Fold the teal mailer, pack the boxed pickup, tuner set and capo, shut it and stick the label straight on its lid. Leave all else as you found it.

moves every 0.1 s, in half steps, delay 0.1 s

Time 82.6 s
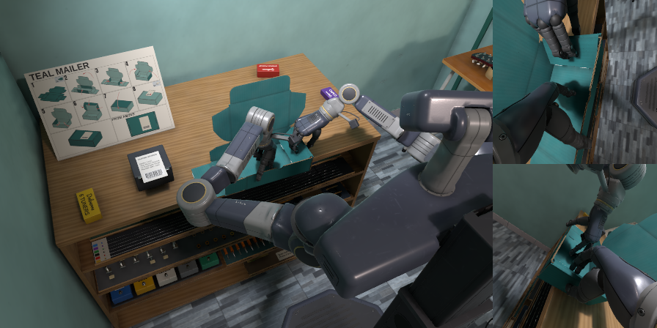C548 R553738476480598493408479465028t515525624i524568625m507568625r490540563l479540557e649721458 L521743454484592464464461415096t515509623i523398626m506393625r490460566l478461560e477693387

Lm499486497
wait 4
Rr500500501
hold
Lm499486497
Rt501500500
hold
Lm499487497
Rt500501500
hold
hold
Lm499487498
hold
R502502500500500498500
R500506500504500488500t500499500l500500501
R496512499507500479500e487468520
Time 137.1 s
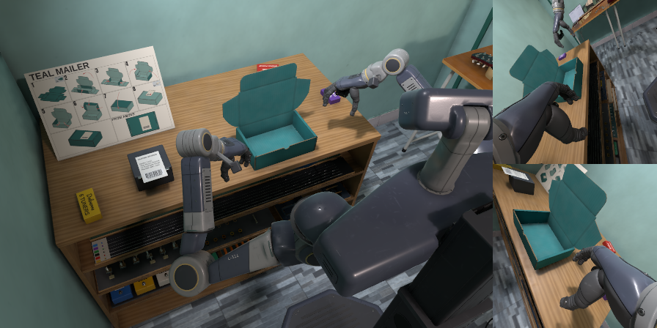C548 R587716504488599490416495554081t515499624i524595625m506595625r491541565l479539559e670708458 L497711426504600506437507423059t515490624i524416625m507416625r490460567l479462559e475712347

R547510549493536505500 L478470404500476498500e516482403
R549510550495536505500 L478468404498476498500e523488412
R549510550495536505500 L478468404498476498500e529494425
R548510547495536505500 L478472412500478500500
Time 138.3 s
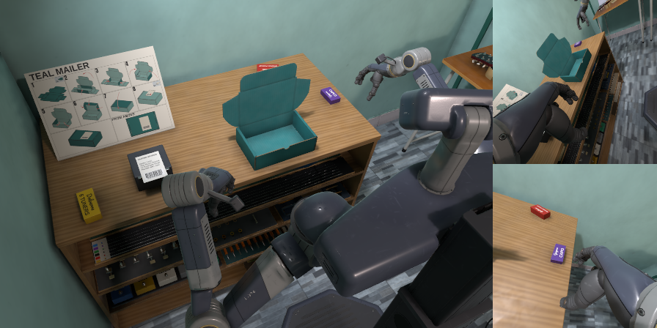C548 R618723538468594494485501599081t515499624i524595625m506595625r491541565l479539559e676709455 L489701393503600508463509408059t515490624i524416625m507416625r490460567l479462559e484710318

R546510545499536508500e502494502
R548510545501536508500e497496504
R546508545501536508500
R546508545501536506500
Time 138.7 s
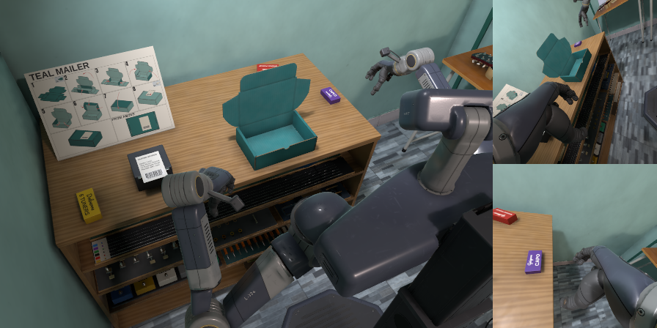C548 R628726550461592503512502599081t515499624i524595625m506595625r491541565l479539559e676708455 L489700393503600508463509408059t515490624i524416625m507416625r490460567l479462559e484710318

R546510547501536506500
R546510547501536508500
R546508545499536508500
R541508540499534506500
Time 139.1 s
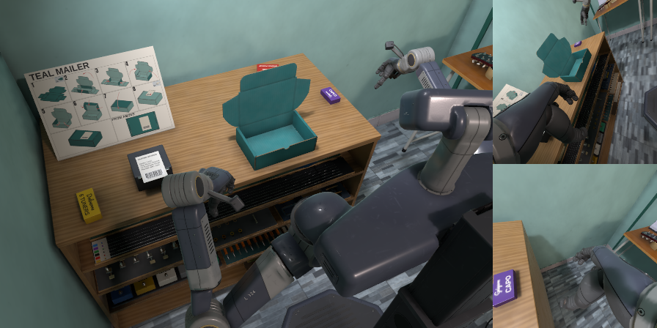C548 R638728561458590514539503592081t515499624i524595625m506595625r491541565l479539559e673706458 L489701393503600508463509408059t515490624i524416625m507416625r490460567l479462559e484710318

R525504524501520504500
R509500505
hold
R500498498
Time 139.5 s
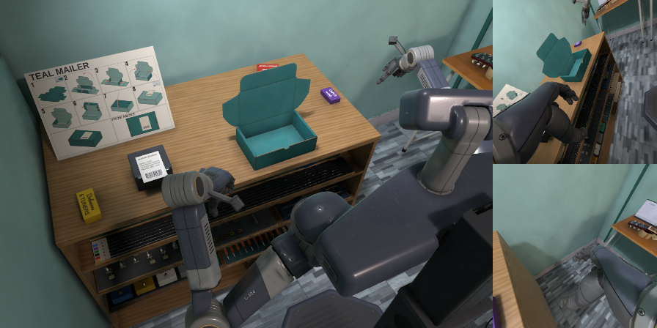C548 R643729567457588520552506585081t515499624i524595625m506595625r491541565l479539559e670704460 L489701393503600508463509408059t515490624i524416625m507416625r490460567l479462559e484710318

R500500498500502500500
hold
hold
R500498498
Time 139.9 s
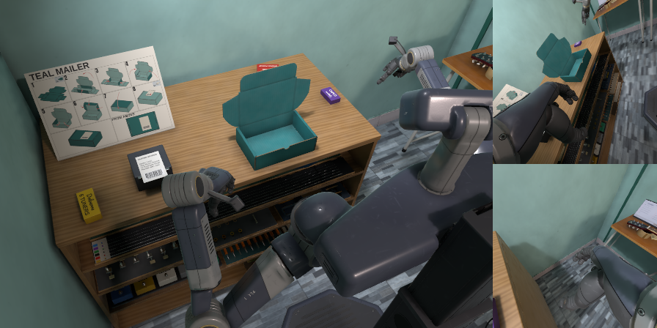C548 R644729567458588521553505584081t515499624i524595625m506595625r491541565l479539559e670704460 L489701393503600508463509408059t515490624i524416625m507416625r490460567l479462559e484710318

hold
R498496498
hold
L498498498
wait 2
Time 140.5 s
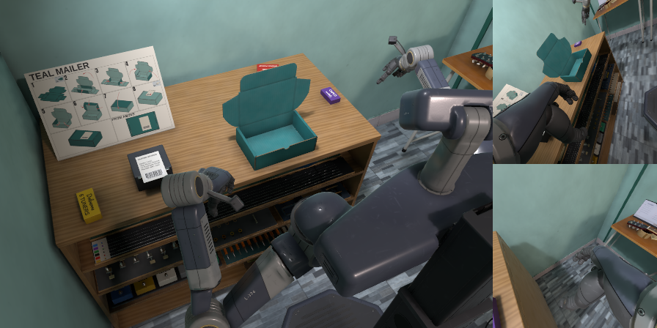C548 R643729567458588521553505584081t515499624i524595625m506595625r491541565l479539559e670704460 L489700393503600508463509408059t515490624i524416625m507416625r490460567l479462559e484710318

hold
B501499503
B505495513
L502500498 B511489527
B518484541
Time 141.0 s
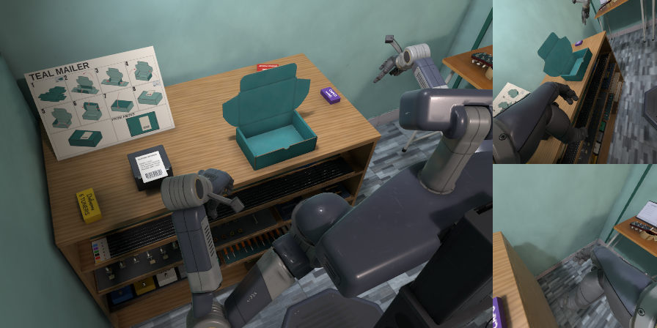C548 R638728570457588520551505586081t515499624i524595625m506595625r491541565l479539559e669704462 L489700391503600508465509407059t515490624i524416625m507416625r490460567l479462559e485710317

B523481552
B526478561
B528476568
B530474571
